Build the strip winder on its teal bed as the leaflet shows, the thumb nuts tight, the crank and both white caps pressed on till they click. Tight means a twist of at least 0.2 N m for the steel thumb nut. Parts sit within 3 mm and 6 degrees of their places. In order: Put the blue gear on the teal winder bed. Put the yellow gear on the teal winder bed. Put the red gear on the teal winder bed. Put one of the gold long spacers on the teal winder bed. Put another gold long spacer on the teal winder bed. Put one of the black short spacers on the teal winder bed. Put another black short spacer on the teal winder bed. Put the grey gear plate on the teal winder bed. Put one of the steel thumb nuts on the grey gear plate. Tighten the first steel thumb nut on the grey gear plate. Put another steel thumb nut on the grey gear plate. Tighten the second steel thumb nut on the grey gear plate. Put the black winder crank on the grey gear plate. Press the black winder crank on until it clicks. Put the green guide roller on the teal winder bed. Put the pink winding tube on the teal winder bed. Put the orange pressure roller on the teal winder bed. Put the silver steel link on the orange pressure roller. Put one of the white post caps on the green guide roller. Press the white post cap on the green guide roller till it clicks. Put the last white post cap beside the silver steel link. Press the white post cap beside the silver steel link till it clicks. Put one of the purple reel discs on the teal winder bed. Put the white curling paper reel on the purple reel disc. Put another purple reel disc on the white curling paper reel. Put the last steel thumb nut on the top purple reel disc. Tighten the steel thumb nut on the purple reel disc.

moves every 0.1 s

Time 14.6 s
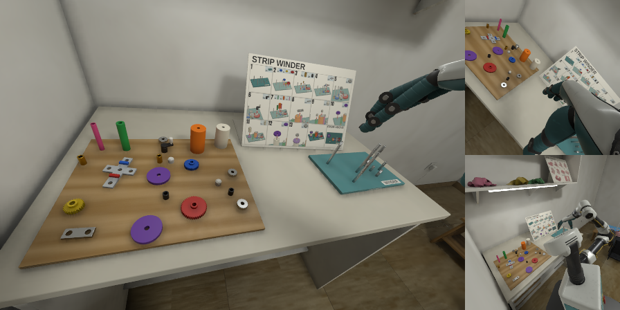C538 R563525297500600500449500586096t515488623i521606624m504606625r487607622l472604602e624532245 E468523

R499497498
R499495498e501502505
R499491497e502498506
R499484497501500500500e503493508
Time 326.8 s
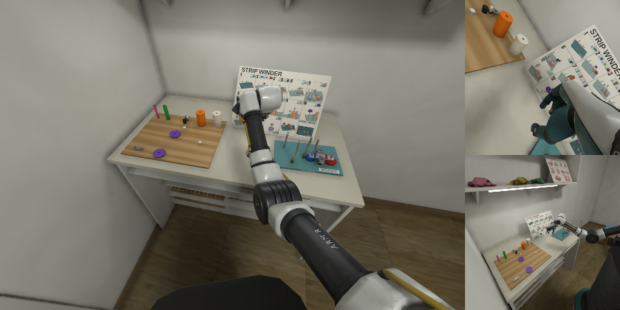C546 R525619405513599503480499598019t515523625i515570625m506544574r490540566l479539559e524598307 E492543

B530524513
B535529515
B539533516
B543536518
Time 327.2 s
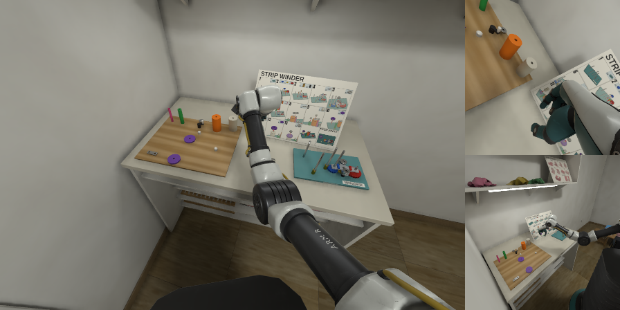C546 R525619404513599503480500598019t515523625i515570625m506544574r490540566l479539559e525598306 E492543

B545537519
B547538520
B545537519
B544536518
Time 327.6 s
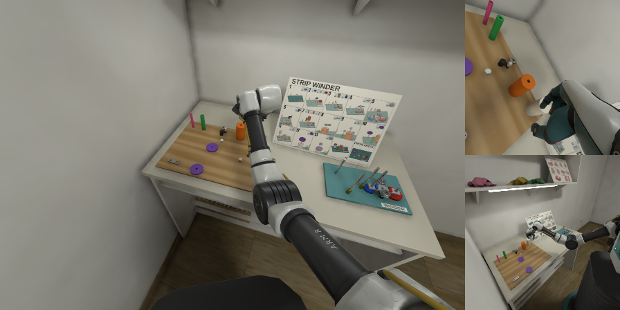C546 R525619404513599503480500598019t515523625i515570625m506544574r490540566l479539559e526598305 E492543

B542535517
B538531516
B533527514
B528523512
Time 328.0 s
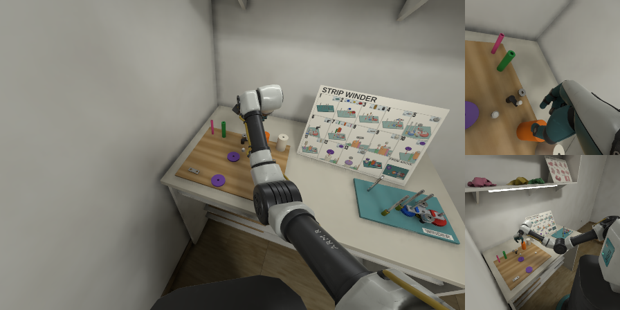C546 R526619404514599503480500598019t515523625i515570625m506544574r490540566l479539559e527598304 E492543

B521518509
B515512506
B507506503
hold
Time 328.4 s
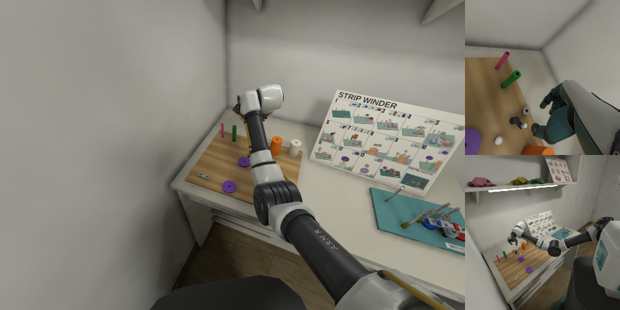C546 R526619403514599503480500598019t515523625i515570625m506544574r490540566l479539559e527599304 E492543

hold
hold
hold
hold
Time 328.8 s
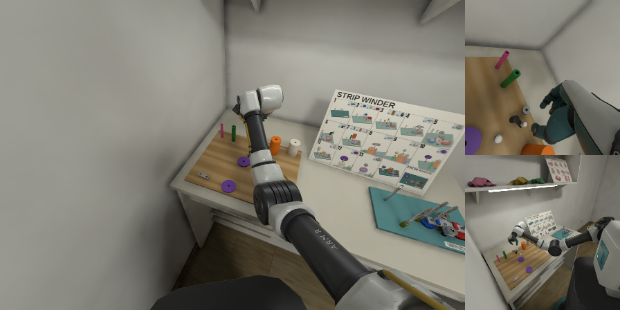C546 R526619404513599503480500598019t515523625i515570625m506544574r490540566l479539559e526598305 E492543

hold
hold
hold
hold
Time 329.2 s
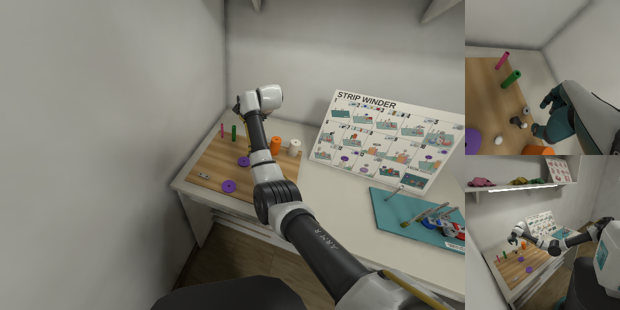C546 R526619404513599503480500598019t515523625i515570625m506544574r490540566l479539559e526598305 E492543

hold
R497515497t500502499
R495531496t500507498i500494499m500500499r500500499l500500499
R495538496t500504500i500498500m500500499r501500500l500499500
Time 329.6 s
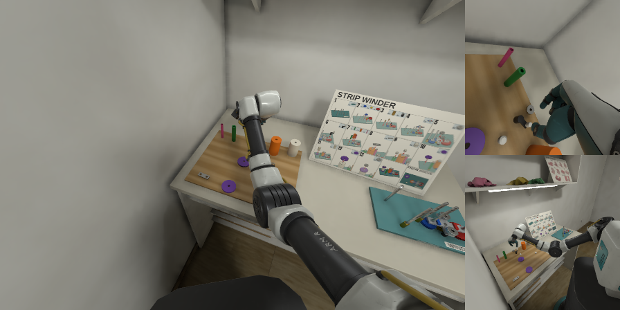C546 R525626403513599503480500598016t516526624i515569625m506544574r490540566l479539559e526601303 E492543

R497530498t500508499i501492499m500500498r500500498l500500499
R499527498t500496501i500502501m500500501r500500501l500500501
R499523498
R500516499
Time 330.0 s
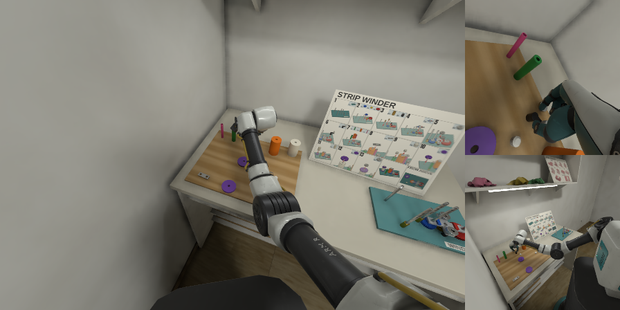C546 R524638403513599503480500598014t515527624i516567625m506543574r490540566l479539559e526605300 E492543

R499509499
R499504499
hold
hold
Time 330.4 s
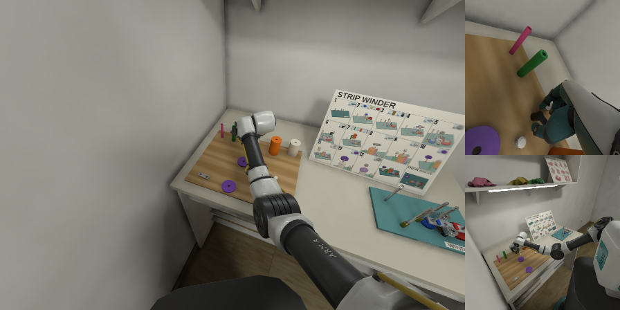C546 R524641403513599503480500598017t515524624i515569626m506543574r490540566l478539560e526605300 E492543

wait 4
R499497499
hold
hold
hold
Rt500505500i500494500
hold
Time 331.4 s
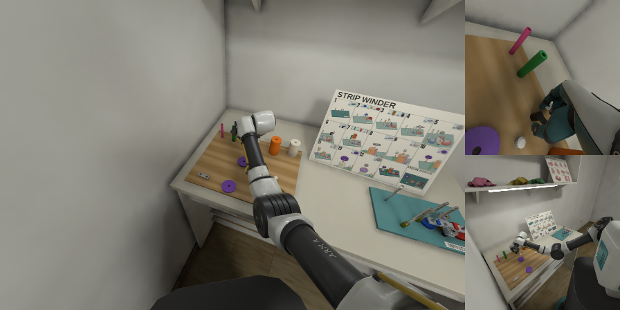C546 R524641403513599503480500598016t515525624i515568626m506543574r490540566l478539560e526605300 E492543

Rt500505500i500494500
Rt499504500i500494500
Rt499504500i500494500
Rt500504500i501493500
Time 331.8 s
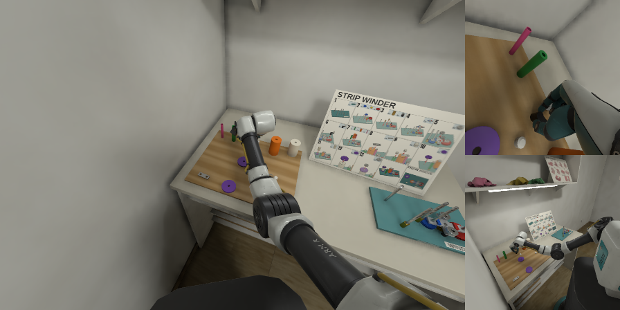C546 R524641403513599503480500598007t515530625i515561626m506543574r490540566l478539560e526605300 E492543

Rt501503499i501496498
Rt501507498i501492497m500500498r500500498l501500498
Rt501509497i501491496m500500497r500500497
Rt501510497l501500497
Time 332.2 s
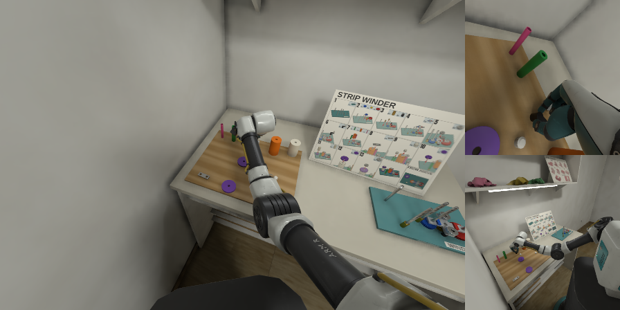C546 R524641403513599503480500598006t515531624i516559625m506544573r490540565l479539558e526605300 E492543

Rm500500497r500500497
Rm500500497r500500497l501500497
Rm500500497r500500497
R499496499
